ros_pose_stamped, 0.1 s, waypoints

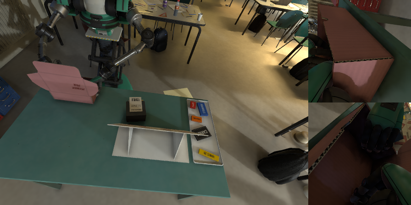R 639 -56 808, 31 -1 -95, 4 100 0, 0, tips 9 42 123, 21 49 125, 3 52 126, -12 51 122, -26 53 109. L 618 101 802, 63 4 -77, 0 100 6, 6, tips 16 -36 124, 21 -57 124, 4 -57 124, -13 -55 121, -28 -57 109. Base. Camera 1220 448 1557, -62 6 -78, -7 99 13
right_pose: {position: {x: 0.6389, y: -0.0561, z: 0.8084}, orientation: {x: 0.019, y: 0.988, z: -0.001, w: 0.155}}
right_gripper: {position: 0.0000}
right_thumb: {thumb_x: 0.0093, thumb_y: 0.0419, thumb_z: 0.1226}
right_index: {index_x: 0.0215, index_y: 0.0486, index_z: 0.1248}
right_middle: {middle_x: 0.0030, middle_y: 0.0517, middle_z: 0.1262}
right_ring: {ring_x: -0.0124, ring_y: 0.0507, ring_z: 0.1217}
right_little: {little_x: -0.0264, little_y: 0.0531, little_z: 0.1093}
left_pose: {position: {x: 0.6175, y: 0.1005, z: 0.8024}, orientation: {x: 0.011, y: 0.942, z: 0.027, w: 0.335}}
left_gripper: {position: 0.0061}
left_thumb: {thumb_x: 0.0158, thumb_y: -0.0361, thumb_z: 0.1241}
left_index: {index_x: 0.0210, index_y: -0.0573, index_z: 0.1242}
left_middle: {middle_x: 0.0041, middle_y: -0.0570, middle_z: 0.1244}
left_ring: {ring_x: -0.0127, ring_y: -0.0553, ring_z: 0.1214}
left_little: {little_x: -0.0279, little_y: -0.0567, little_z: 0.1093}
base: {forward: 0.0000, left: 0.0000, turn_left: 0.000}

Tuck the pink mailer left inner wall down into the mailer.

right_pose: {position: {x: 0.6453, y: -0.0556, z: 0.8069}, orientation: {x: 0.020, y: 0.988, z: -0.002, w: 0.156}}
right_thumb: {thumb_x: 0.0090, thumb_y: 0.0437, thumb_z: 0.1221}
right_index: {index_x: 0.0214, index_y: 0.0482, index_z: 0.1247}
right_middle: {middle_x: 0.0031, middle_y: 0.0503, middle_z: 0.1258}
right_ring: {ring_x: -0.0124, ring_y: 0.0506, ring_z: 0.1218}
right_little: {little_x: -0.0275, little_y: 0.0540, little_z: 0.1093}
left_pose: {position: {x: 0.6250, y: 0.0998, z: 0.8001}, orientation: {x: 0.012, y: 0.940, z: 0.020, w: 0.340}}
left_gripper: {position: 0.0000}
left_thumb: {thumb_x: 0.0156, thumb_y: -0.0448, thumb_z: 0.1210}
left_index: {index_x: 0.0208, index_y: -0.0546, index_z: 0.1232}
left_middle: {middle_x: 0.0041, middle_y: -0.0564, middle_z: 0.1243}
left_ring: {ring_x: -0.0124, ring_y: -0.0546, ring_z: 0.1214}
left_little: {little_x: -0.0279, little_y: -0.0566, little_z: 0.1093}
base: {forward: 0.0000, left: 0.0002, turn_left: 0.001}
